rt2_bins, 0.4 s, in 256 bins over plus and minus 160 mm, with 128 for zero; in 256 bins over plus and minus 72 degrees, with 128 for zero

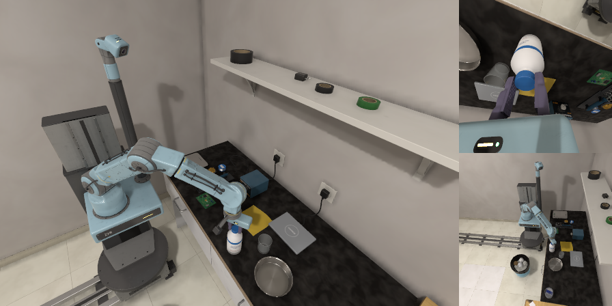R 531 396 151, 0 0 -100, -85 -52 0, 31. Camera 966 72 919, -67 46 -59, 55 83 2

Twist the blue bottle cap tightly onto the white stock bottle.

0 126 138 127 128 128 43 255
